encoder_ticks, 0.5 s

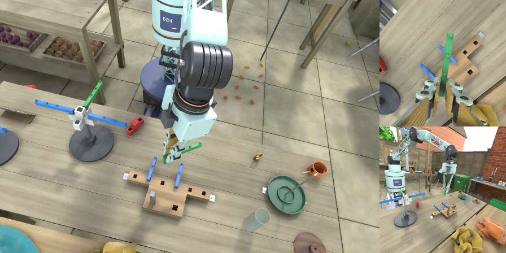R joints -15 58 54 -9 64 -108, 1060 226 1024, 11 -12 -99, 79 61 1, 11. Torso joints 159. Base. Camera 1386 271 1679, -56 -1 -83, -20 97 12
1877,2710,2659,1941,2779,814,11,159,0,0,2048

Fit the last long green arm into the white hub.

1905,2712,2633,1940,2841,1034,0,159,0,0,2048
